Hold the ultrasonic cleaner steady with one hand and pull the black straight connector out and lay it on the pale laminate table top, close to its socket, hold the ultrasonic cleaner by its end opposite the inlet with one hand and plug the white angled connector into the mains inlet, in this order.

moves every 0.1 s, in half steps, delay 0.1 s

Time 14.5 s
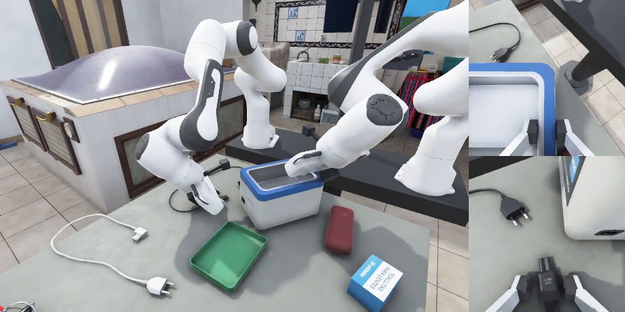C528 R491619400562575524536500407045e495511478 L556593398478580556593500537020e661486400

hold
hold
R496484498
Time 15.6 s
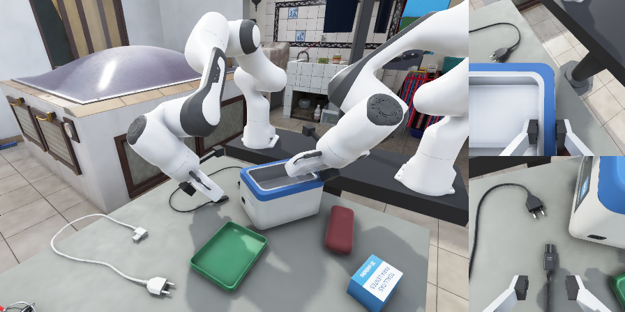C528 R485607397549580535560499420045e497509478 L556593398478580556593500537020e661486400

R484492491494464509500
R483490490493464507500
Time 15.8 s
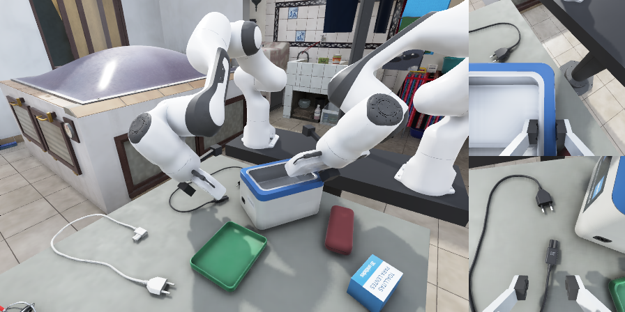C528 R483606396541582539571499429045e498510477 L556593398478580556593500537020e661486400

R483490490493464507500
R483492490493464507500
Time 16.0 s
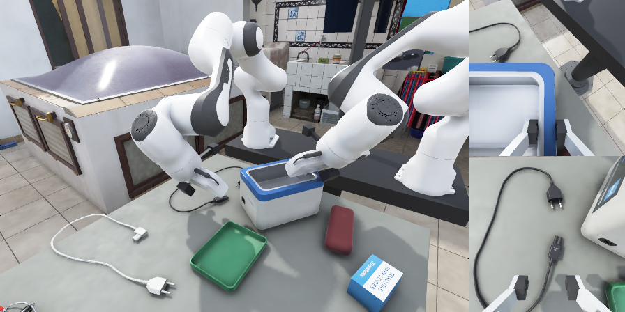C528 R481605395533585542580499440045e499511476 L556593398478580556593500537020e661486400

R483492490493464505500
R483492490493464505500
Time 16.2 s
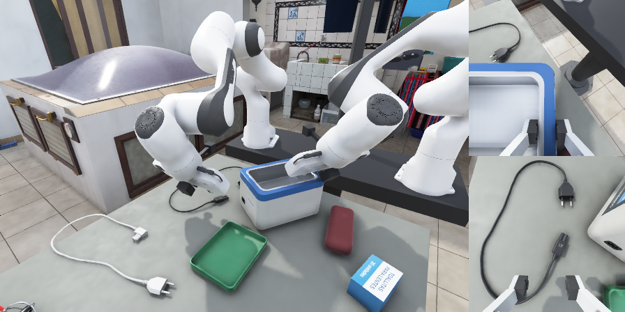C528 R479604394525586544587499452045e500511475 L556593398478580556593500537020e661486400

R483492490493464505500
R485492489492464503500
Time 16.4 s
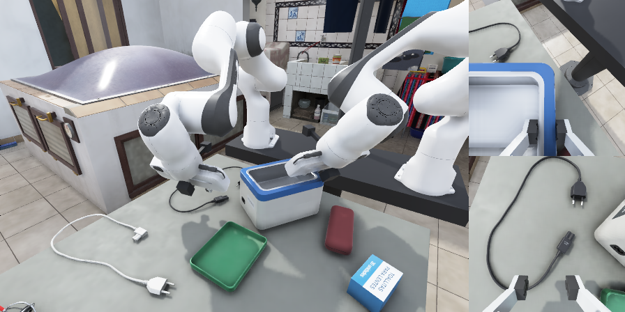C528 R478603393519587545592499461045e501511475 L556593398478580556593500537020e661486400

R482494488492464503500
R483494490494464502500
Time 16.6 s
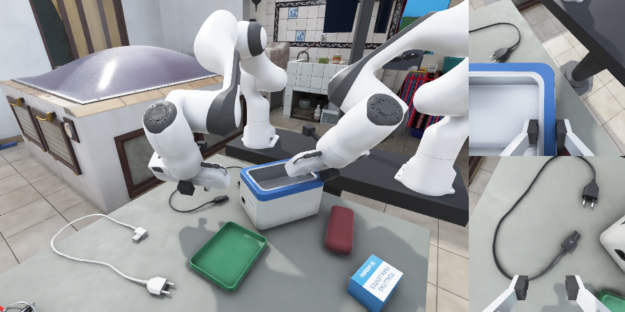C528 R475602391511589544597499478045e502511475 L556593398478580556593500537020e661486400

R485494489494464502500
R483494490494464502500
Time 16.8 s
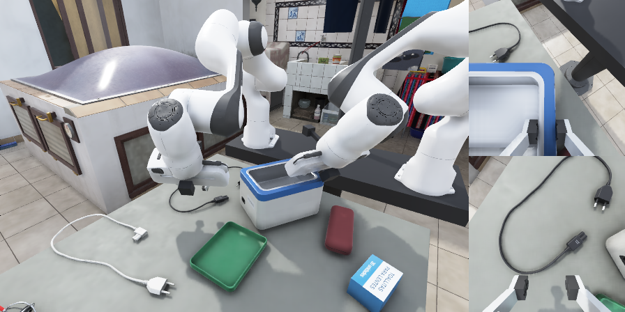C528 R474602390504590543600499492045e502511475 L556593398478580556593500537020e661486400

R485496489496464501500
R485496489496464501500
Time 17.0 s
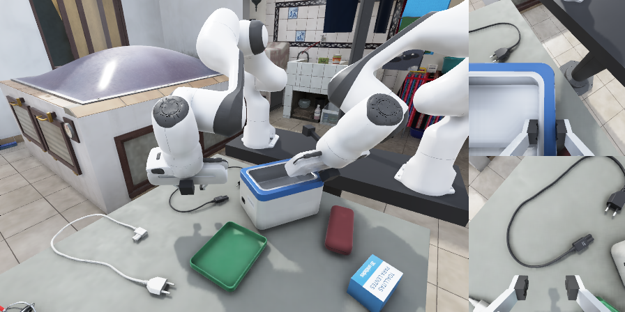C528 R472601389498591541600500506045e503510475 L556593398478580556593500537020e661486400

R482496488494464499500
R482496488494464499500
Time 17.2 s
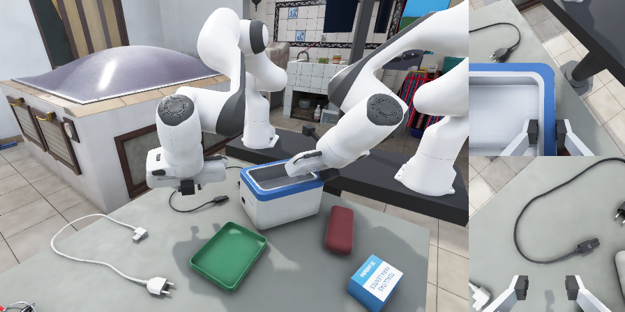C528 R470601388492592539598500520045e503510475 L556593398478580556593500537020e661486400

R482498488496464501500
R485498489497464500500
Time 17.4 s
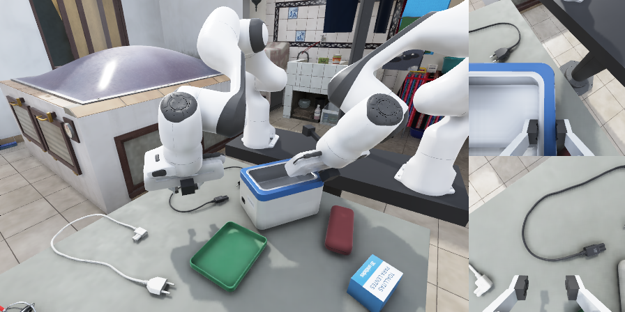C528 R468600386487592536594500534045e503509476 L556593398478580556593500537020e661486400

R483496490497464500500
R483498490497464500500
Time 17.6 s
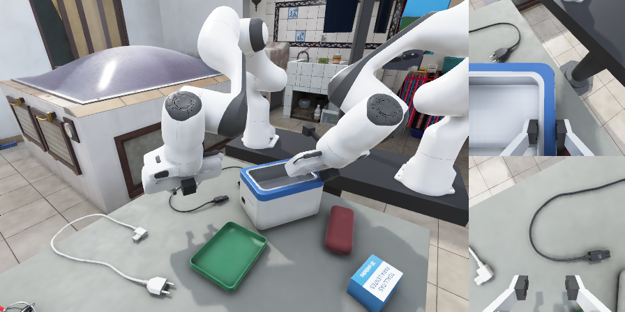C528 R466600385483593533588500547045e503508476 L556593398478580556593500537020e661486400

R485498489498464501500
R484500487498464501500e490498507
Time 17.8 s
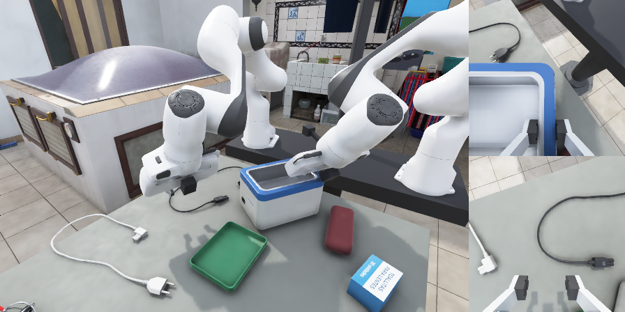C528 R464600384478593530581500559045e503507477 L556593398478580556593500537020e661486400

R484500487500464500500
R483502490500464500500
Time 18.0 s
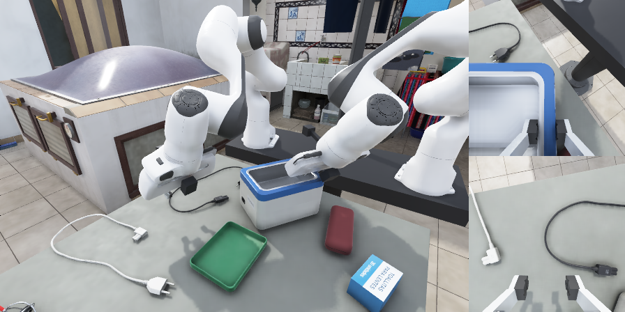C528 R463600382474593526572500570045e502507477 L556593398478580556593500537020e661486400

R485504489500464500500
R483500490498464501500
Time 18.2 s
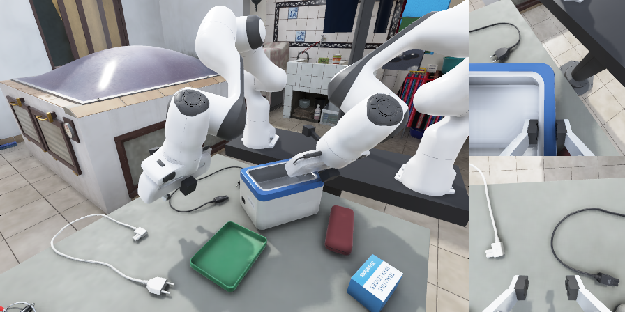C528 R461600381471593523561500579045e501507478 L556593398478580556593500537020e661486400

R482500488498464501500
R485502489500464503500
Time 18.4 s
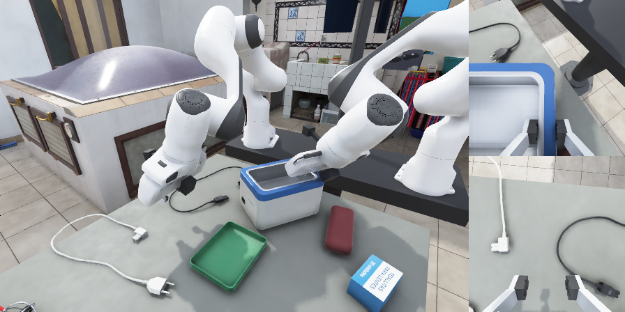C528 R459600380468593518549500587045e500506479 L556593398478580556593500537020e661486400

R484504487500464503500
R484504487501464502500
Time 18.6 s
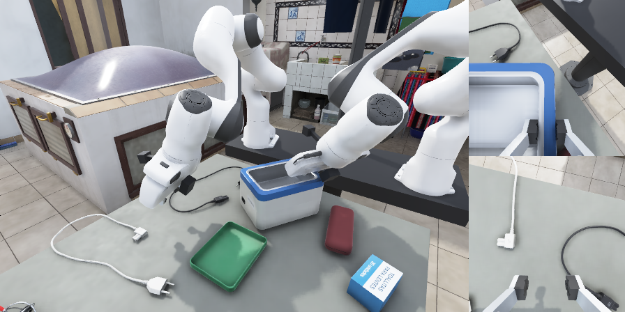C528 R457600379464592514537500593045e500506479 L556593398478580556593500537020e661486400

R482502488501464502500
R485504489500464503500
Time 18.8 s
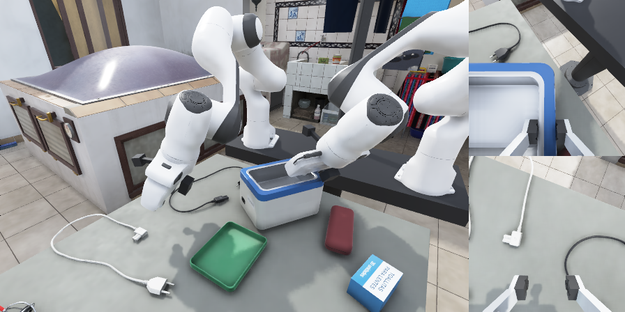C528 R455601377462592509523500597045e499506480 L556593398478580556593500537020e661486400

R485504489499464506500
R486506488499464506500
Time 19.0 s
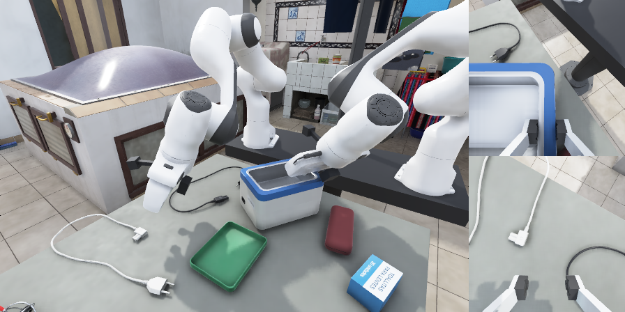C528 R454601376461592505513500599045e498506480 L556593398478580556593500537020e661486400

R484506487499464506500
R482508488499464506500
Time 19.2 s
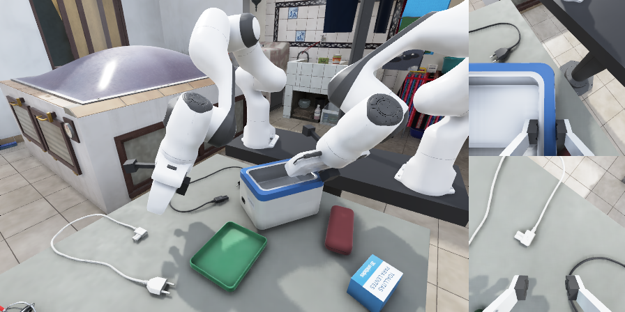C528 R452602375458591498495500600045e497506481 L556593398478580556593500537020e661486400

R485508489499464506500
R485508489496464505500
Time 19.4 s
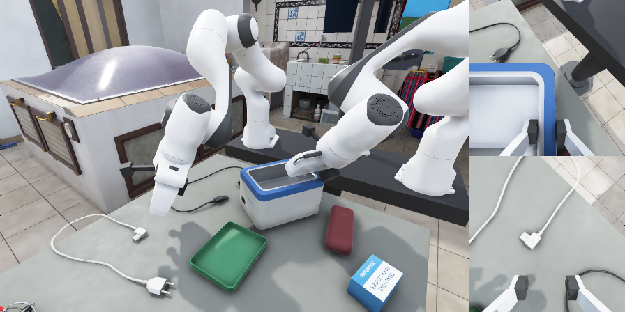C528 R450603373457590492481500598045e496506481 L556593398478580556593500537020e661486400

R484508487496464505500
R485510489497464507500
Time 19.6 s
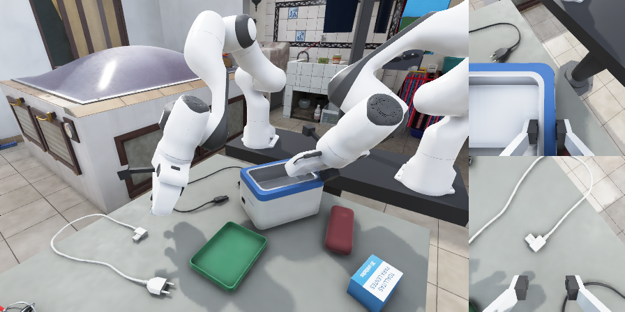C528 R449603372456589486471500596045e494506482 L556593398478580556593500537020e661486400

R485510489496464508500
R485510489495464506500
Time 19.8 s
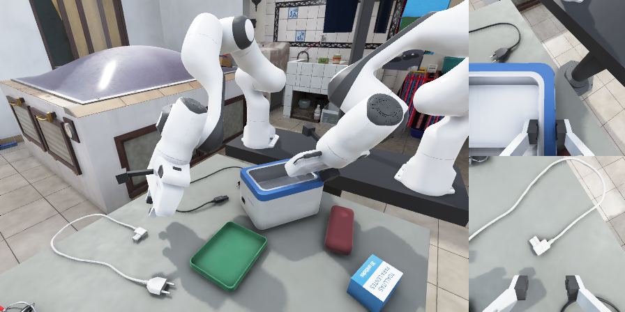C528 R447604371457587478454500589045e492507483 L556593398478580556593500537020e661486400

R485510486495464506500
R485510486493464507500
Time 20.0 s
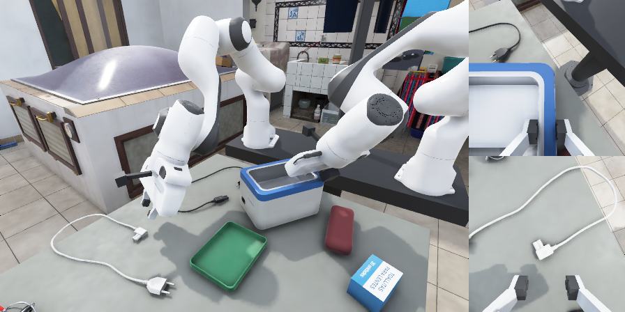C528 R445606369458586470442500582045e490509483 L556593398478580556593500537020e661486400

R486510488492466506500
R483512490492466506500
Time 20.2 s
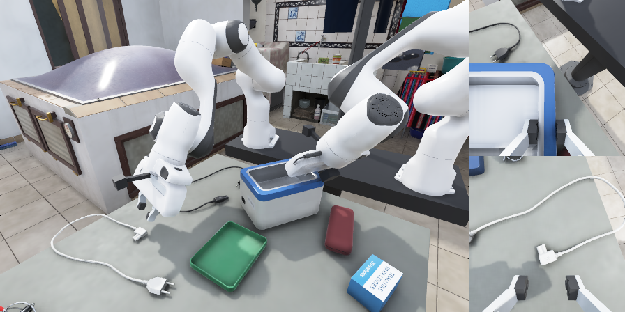C528 R444607368460584463431500573045e488510483 L556593398478580556593500537020e661486400

R485510489492466506500
R489510491493472505500
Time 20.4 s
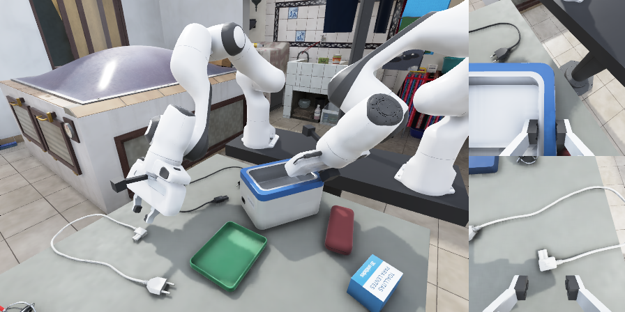C528 R442607367463582457425500566045e485513484 L556593398478580556593500537020e661486400

R493506493495480503500
R497504495
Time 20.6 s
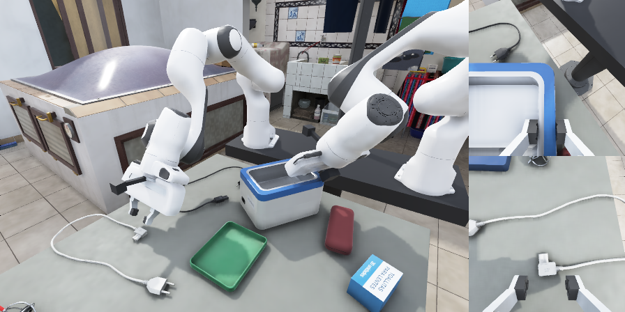C528 R441608365467580450417500555045e483515484 L556593398478580556593500537020e661486400

R499502498
hold
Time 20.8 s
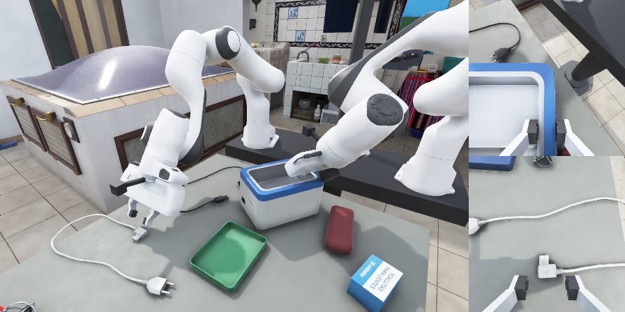C528 R441609365468580449415500553045e481517484 L556593398478580556593500537020e661486400

hold
R497508495500496500500
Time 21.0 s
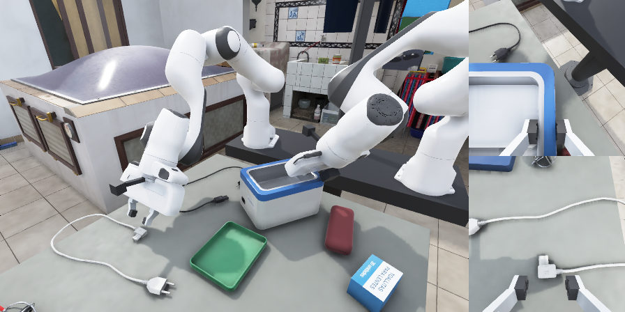C528 R441609365468580449415500553045e481517484 L556593398478580556593500537020e661486400

R493518490500494500500
R489528488500494500500
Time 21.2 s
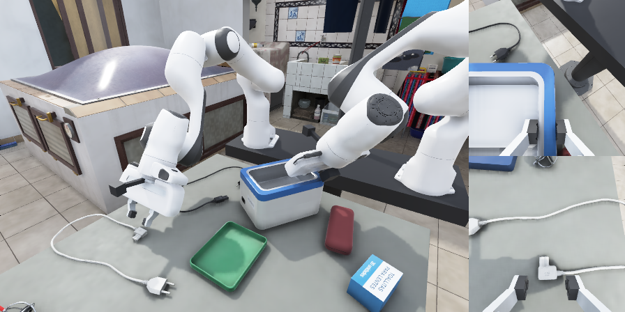C528 R440610364469580448414500551045e481517484 L556593398478580556593500537020e661486400

R492528486
R496524491498496501500
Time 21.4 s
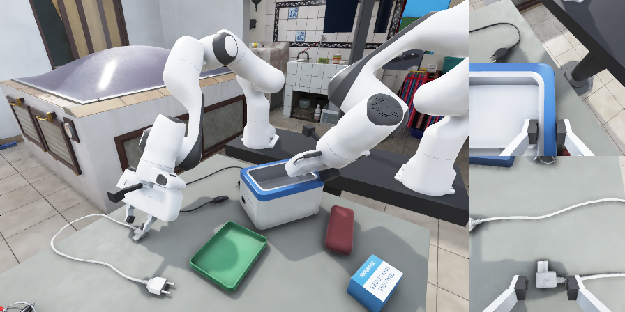C528 R439612363470580448413500550045e479521484 L556593398478580556593500537020e661486400

R499520496
R500516500
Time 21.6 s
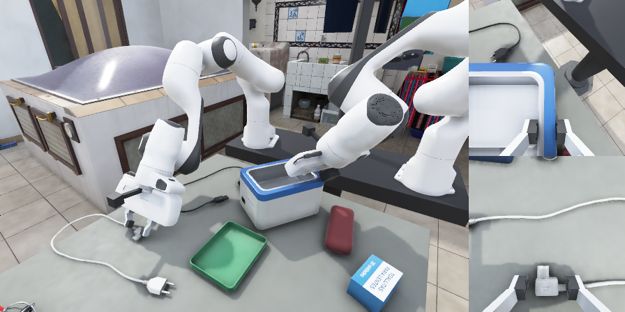C528 R439616362471580447413500548045e479524483 L556593398478580556593500537020e661486400

R500512500
hold
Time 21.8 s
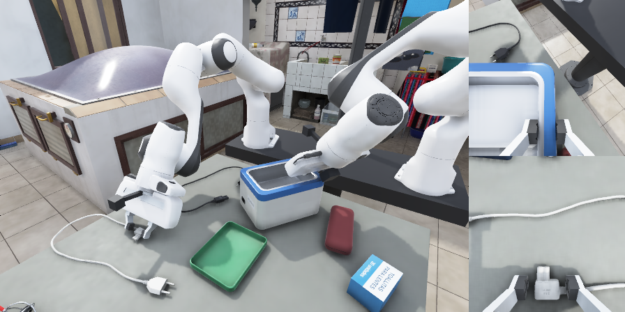C528 R439617362471580447412500548045e479525482 L556593398478580556593500537020e661486400

R498502501
hold
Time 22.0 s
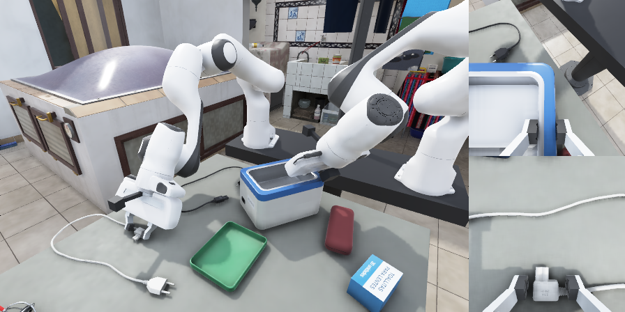C528 R439618362470579447413500548045e479526482 L556593398478580556593500537020e661486400

R502500499500500500460
R500500500500500500460
R500500500500500500460
hold
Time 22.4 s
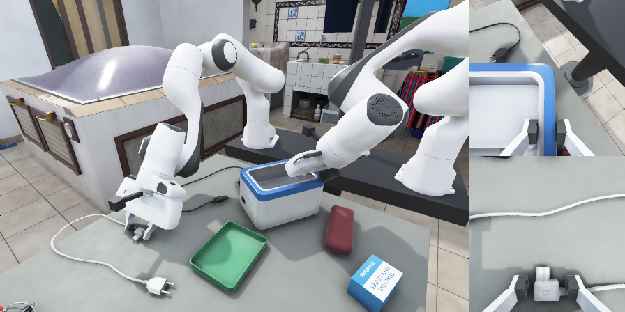C528 R439618362470579447413500548045e479526482 L556593398478580556593500537020e661486400

R500500500500500500462
hold
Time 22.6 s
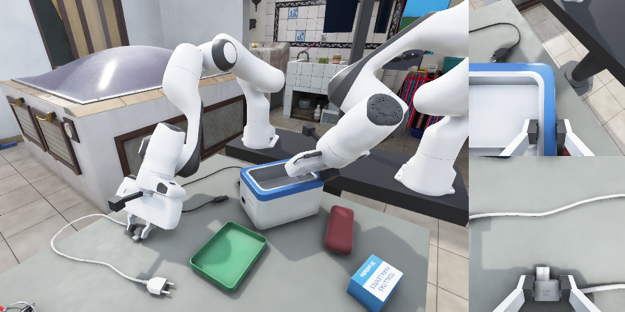C528 R439618362470579447413500548029e479526482 L556593398478580556593500537020e661486400

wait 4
R500488500
R501476502502502499500
R504466502503508498500
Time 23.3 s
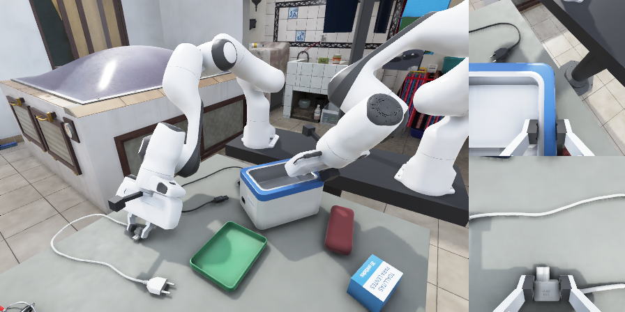C528 R439617362470579447413500548029e479525482 L556593398478580556593500537020e661486400

R507468503503516498500
R512474504505524497500
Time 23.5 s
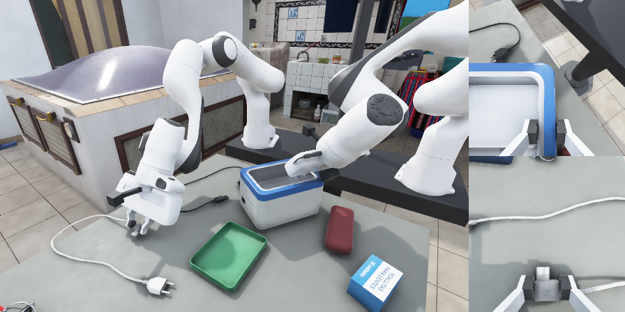C528 R439613362470580448414500551029e479522483 L556593398478580556593500537020e661486400

R515482507508532494500
R516486509510536493500
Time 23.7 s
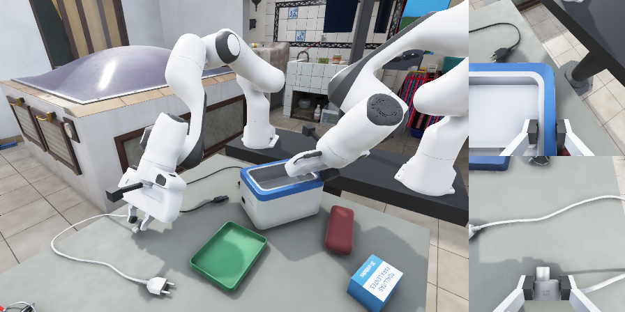C528 R440610363466581452419501558029e482519482 L556593398478580556593500537020e661486400

R517488507510536493500
R517488507507536493500
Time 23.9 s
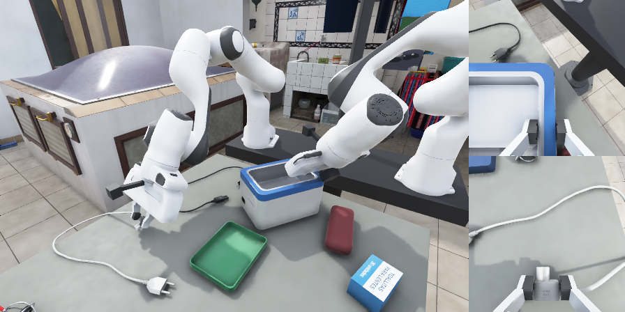C528 R442609364463584460428501569029e485516482 L556593398478580556593500537020e661486400

R516488509507536493500
R516488509505536494500
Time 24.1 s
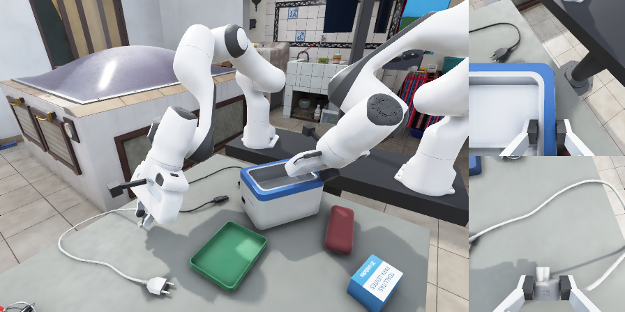C528 R443608364461585466435501576029e488514481 L556593398478580556593500537020e661486400

R520490508504536492500
R517490507504536492500
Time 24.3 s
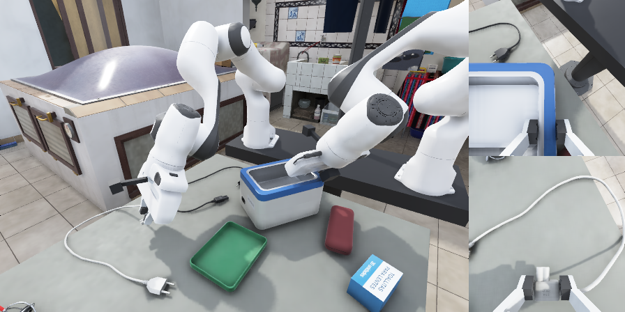C528 R446607365459588475449501586029e490513480 L556593398478580556593500537020e661486400

R517488507505536494500
R517490507505536494500
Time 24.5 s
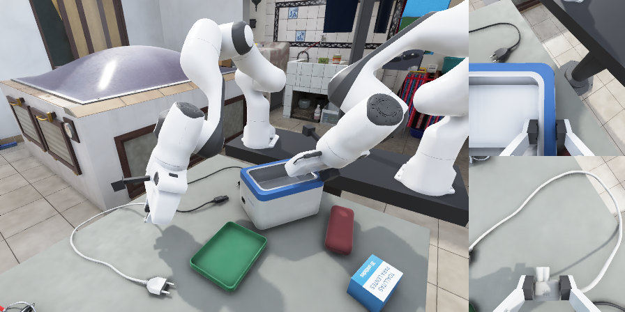C528 R447606366459589482462501593029e492512479 L556593398478580556593500537020e661486400

R519492506503536493500
R517492507501536494500
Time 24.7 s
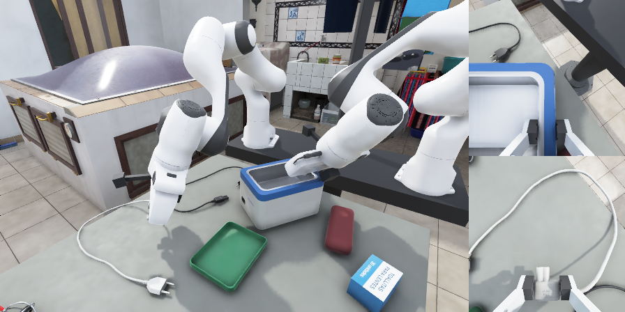C528 R450604367459590489476500597029e494511478 L556593398478580556593500537020e661486400

R520494508501536494500e507502495
R519492506501536494500
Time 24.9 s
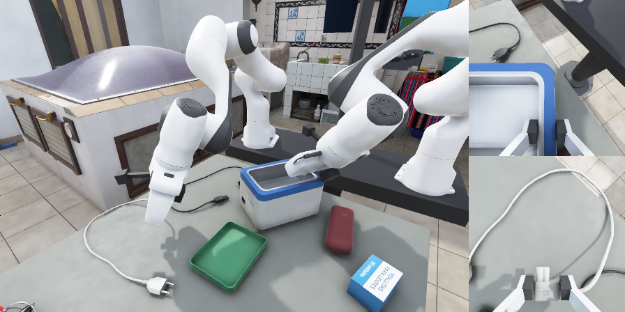C528 R451604368460592495490501599029e496511478 L556593398478580556593500537020e661486400

R516494509501536494500
R519494506499536496500
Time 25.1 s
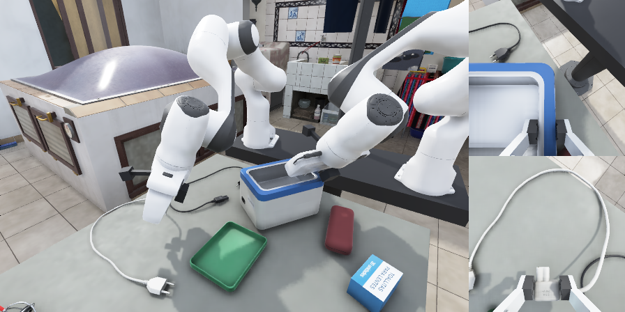C528 R453603368461592499500501600029e496512477 L556593398478580556593500537020e661486400

R520494508499536496500
R517494507499536496500
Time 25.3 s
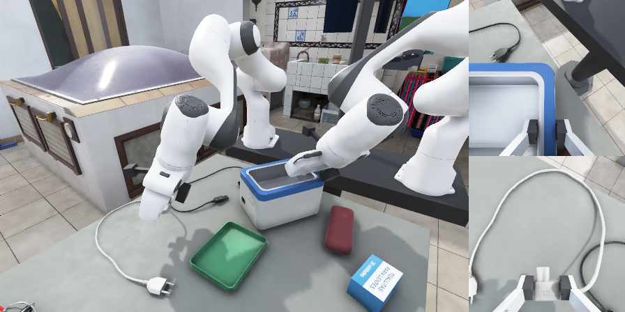C528 R455602370464593506518501598029e497512476 L556593398478580556593500537020e661486400

R517496507500538497500
R519496506500538497500
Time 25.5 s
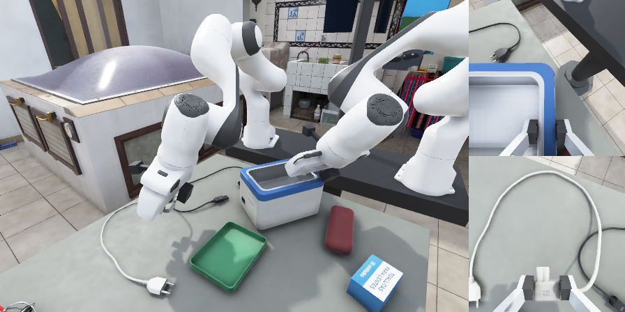C528 R457602370467594510532501595029e498512475 L556593398478580556593500537020e661486400

R520496508500536497500
R517496507499536498500
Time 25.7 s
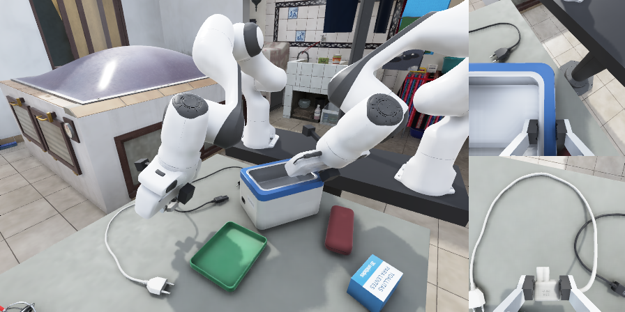C528 R460601371469594515546501589029e500513474 L556593398478580556593500537020e661486400

R519500506499536498500
R519498506502536499500
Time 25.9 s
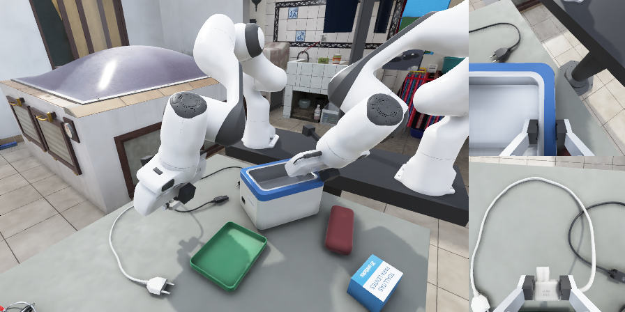C528 R461601372472594518555501584029e500514474 L556593398478580556593500537020e661486400

R517498507502536499500
R519498506500536500500
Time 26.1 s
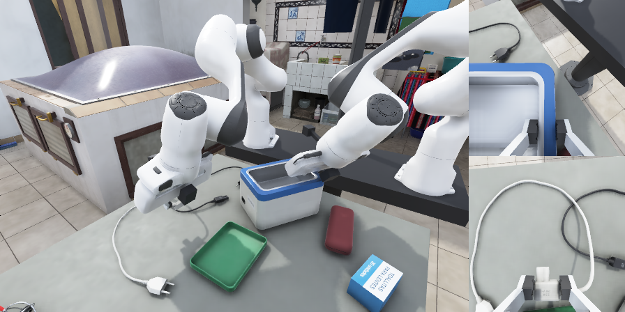C528 R463601373476594522569501573029e501515473 L556593398478580556593500537020e661486400

R519500506500536500500
R519500506502538499500
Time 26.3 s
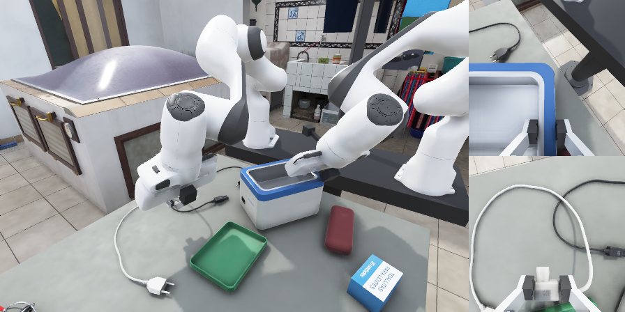C528 R466600374479595525578501562029e502515472 L556593398478580556593500537020e661486400

R519500509503538500500
R517500507503536500500
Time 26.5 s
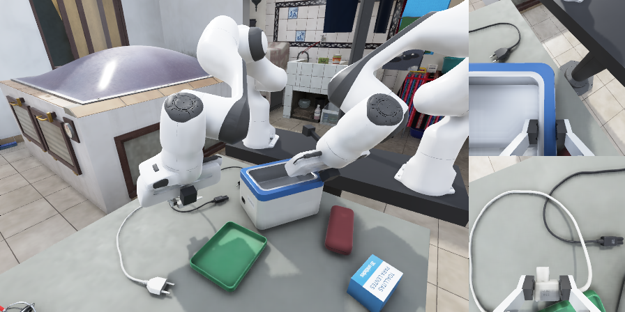C528 R467600374482595527585501553029e502516471 L556593398478580556593500537020e661486400

R519502506503536500500
R519504506503536500500
